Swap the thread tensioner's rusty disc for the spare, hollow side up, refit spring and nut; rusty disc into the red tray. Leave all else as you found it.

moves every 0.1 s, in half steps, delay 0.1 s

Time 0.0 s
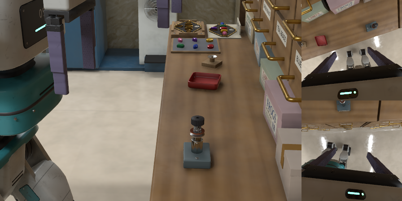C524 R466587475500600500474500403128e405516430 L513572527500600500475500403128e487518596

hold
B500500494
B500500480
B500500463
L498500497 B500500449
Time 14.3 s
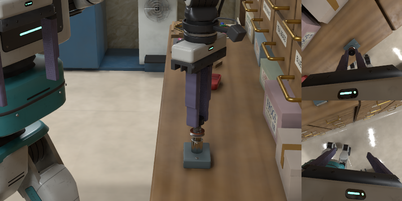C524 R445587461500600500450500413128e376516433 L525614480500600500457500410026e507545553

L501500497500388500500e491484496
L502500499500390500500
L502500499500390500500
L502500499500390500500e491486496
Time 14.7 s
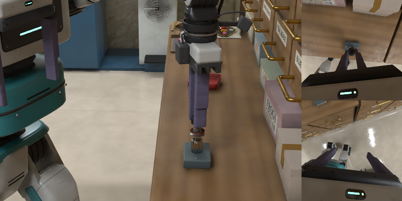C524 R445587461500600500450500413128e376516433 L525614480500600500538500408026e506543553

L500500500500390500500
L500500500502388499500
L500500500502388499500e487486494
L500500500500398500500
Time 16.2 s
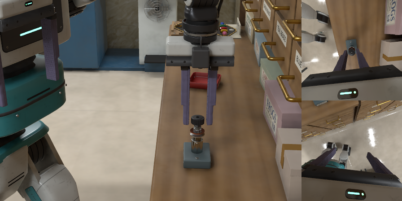C524 R445587461500600500450500413128e376516433 L525614480500600500600500495036e503539551

L500500500500546500500e501502502
L500500500500588500500
L500500500500606500500
L500502500500610500500e509512504
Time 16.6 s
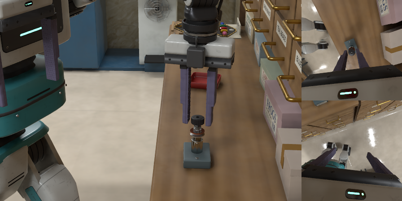C524 R445587461500600500450500413128e376516433 L525614480500600500588500452036e504541552

L500500500500610500500
L500500500500610500500
L501500502500610500500e508512502
L500500500500612500500
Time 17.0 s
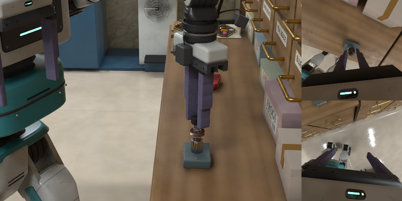C524 R445587461500600500450500413128e376516433 L525614480500600500524500403036e506543553

L500500500500612500500e504510500
L500500500500610500500
L500500500500610500500
L500502500500610500500e504510500
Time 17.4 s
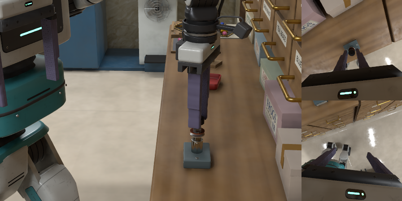C524 R445587461500600500450500413128e376517433 L525614480500600500444500417036e508546553

L500500500500610500500
L500500500500610500500
L500500500500610500500e504510500
L500500500499610498500
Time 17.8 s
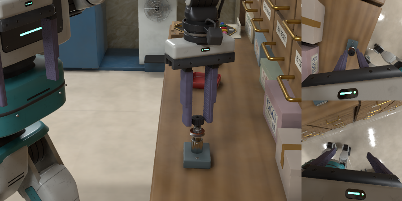C524 R445587461500600500450500413128e376516433 L525614480499600500401499486036e509549553

L500500500499610498500
L500502500500610500500e502508499
L500500500500610500500
L499498498500612500500
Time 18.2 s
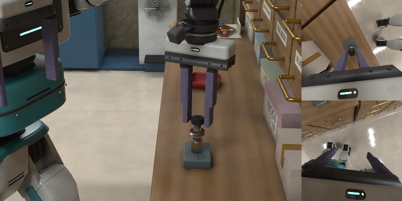C524 R445587461500600500450500413128e376516433 L525614480500600500423500564036e510551554

L500500500500612500500e502506499
L500502500500610500500
L500500500499610498500
L500500500499610498500e503506501
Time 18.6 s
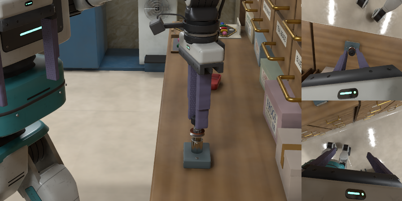C524 R445587461500600500450500413128e376516433 L525614480500600500496500600036e510553554

L500500500500610500500
L500500500500610500500
L500500500500612500500e502504499
L500500500500604500500
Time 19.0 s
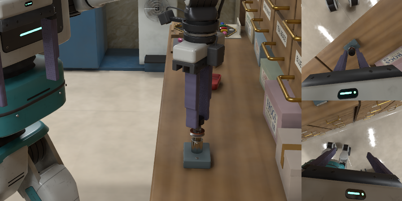C524 R445587461500600500450500413128e376516433 L525614480500600500571500570036e511554553

L500500500500564500500
L500500500500522500500
hold
hold
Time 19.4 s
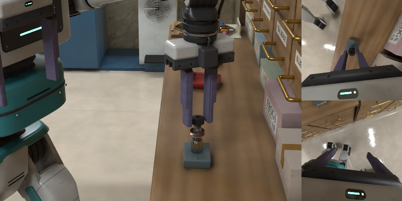C524 R445587461500600500450500413128e376516433 L525614480500600500593500537036e511555553

L499500498500500500464
hold
hold
hold
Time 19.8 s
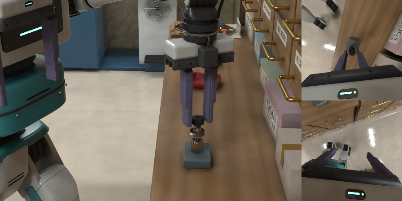C524 R445587461500600500450500413128e376516433 L525614480500600500593500537028e511555553

hold
hold
L498500501500474500500
L498500501500430500500e499494503
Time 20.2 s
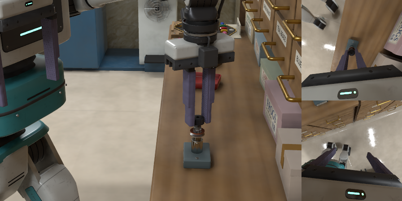C524 R445587461500600500450500413128e376516433 L525614480500600500590500544026e511555553

L498500501500400500500
L498500501500390500500e497490499
L497500499500390500500
L497500499500388500500
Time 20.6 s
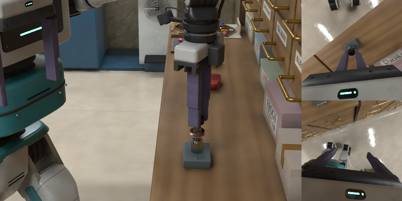C524 R445587461500600500450500413128e376516433 L525614480500600500532500595026e510553553

L497500499500388500500e497490499
L497500499500390500500
L497500499500390500500
L497500499500390500500e497490502
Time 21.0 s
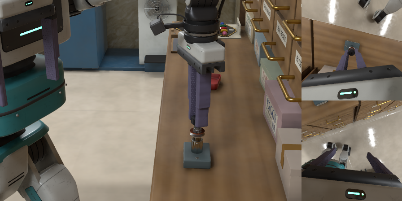C524 R445587461500600500450500413128e376516433 L525614480500600500451500587026e510552553

L499500498500390500500
L499500498500390500500
L499500498500388500500e496488500
L499500498500388500500
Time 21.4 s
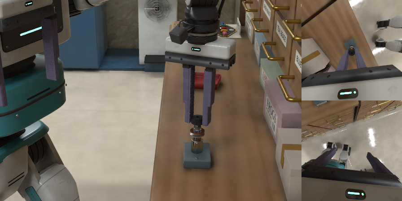C524 R445587461500600500450500413128e376516433 L525614480500600500403500522026e509549554

L499500498500390500500
L499500498500390500500e494486499
L501500497500390500500
L501500497500390500500
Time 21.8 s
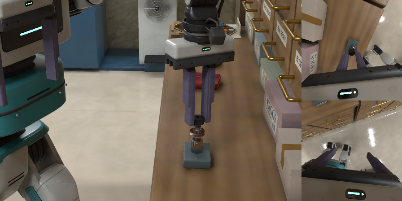C524 R445587461500600500450500413128e376516433 L525614480500600500418500443026e508547554

L501500497500390500500e493488497
L501500497500388500500
L501500497500388500500
L501500497500390500500e490486495
